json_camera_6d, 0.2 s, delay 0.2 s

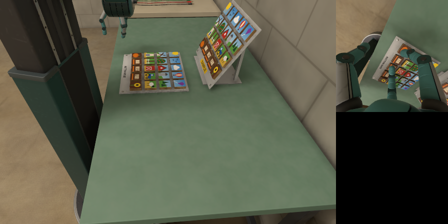R -221 -367 980, -1 72 69, 100 -4 6, 71, tips 0 -66 154, 28 16 155, -29 17 157. Base. Camera 1378, 1 -72 -69
{"arm": {"position": [-0.221, -0.367, 0.980], "rotation": [-0.073, -0.691, 0.719, 0.997, -0.042, 0.060], "gripper": 0.071, "thumb": [0.000, -0.066, 0.154], "index": [0.028, 0.016, 0.155], "middle": [-0.029, 0.017, 0.157]}, "base": [0.000, 0.000, 0.000]}

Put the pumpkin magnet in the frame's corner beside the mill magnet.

{"arm": {"position": [-0.221, -0.367, 0.980], "rotation": [-0.072, -0.691, 0.719, 0.997, -0.042, 0.060], "gripper": 0.081, "thumb": [0.000, -0.067, 0.154], "index": [0.034, 0.020, 0.157], "middle": [-0.036, 0.021, 0.158]}, "base": [0.000, 0.000, 0.000]}
